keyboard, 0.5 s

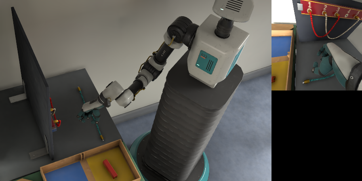R -27 1574 1051, -2 91 -42, -100 2 9, 14, tips 17 27 106, 17 68 108, 7 43 74, -10 40 66, -21 39 59. Base. Camera 1681, 10 77 63, 99 -13 0

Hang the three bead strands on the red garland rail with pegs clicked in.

> d60 f56 w33 i1 q26 j1
